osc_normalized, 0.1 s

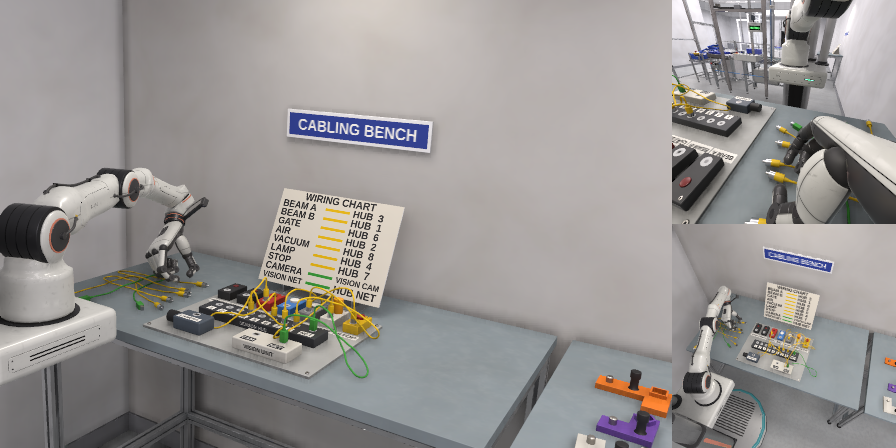R 635 110 35, -1 -51 -86, -100 1 0, 22, tips 23 35 155, 25 93 156, 9 62 105, -14 58 94, -30 56 85. Base. Camera -794 -1199 671, 85 47 -22, 50 -87 6

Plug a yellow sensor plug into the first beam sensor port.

[-0.007, 0.002, -0.004, 0.000, 0.000, 0.000, 0.82, 0.000, 0.000, 0.000, 0.000, 0.000, 0.000, 0.000, 0.000, 0.000, 0.000, 0.000, 0.000, 0.000, 0.000, 0.000, 0.000, 0.000, 0.000]
